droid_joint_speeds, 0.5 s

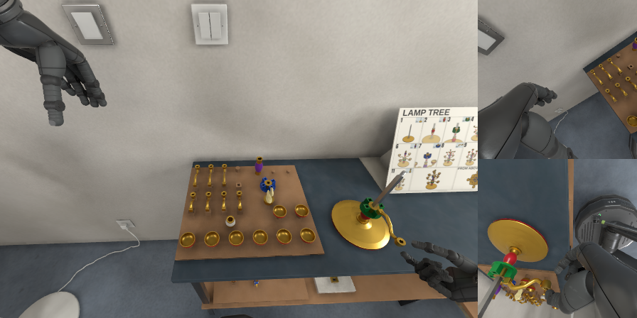R joints 108 127 -122 110 128 -61 102, 261 -438 105, 68 73 -5, -13 6 -99, 17, tips 15 24 124, 15 70 125, 7 43 74, -10 40 66, -21 39 60. L joints 111 48 -63 98 89 -114 49, 443 242 409, -26 0 -97, -97 0 26, 96, tips 15 12 123, 21 -106 124, 4 -106 125, -13 -107 122, -28 -104 102. Torso joints 249. Base. Head -5 39. Camera 115 -8 581, 72 -6 -69, -8 -100 1

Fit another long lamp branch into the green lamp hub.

[-0.01, 0.03, 0.02, -0.05, 0.02, -0.06, -0.06, 0.82, 0.000, 0.000, 0.000, 0.000, 0.000, 0.000, 0.000, 0.000, 0.000, 0.000, 0.000, 0.000, 0.000, 0.000, 0.000, 0.00, 0.00, 0.00, 0.00, 0.00, 0.00, 0.00, 0.00, 0.000, 0.000, 0.000, 0.000, 0.000, 0.000, 0.000, 0.000, 0.000, 0.000, 0.000, 0.000, 0.000, 0.000, 0.000, 0.000, 0.000, 0.000, 0.000, 0.00, 0.00]
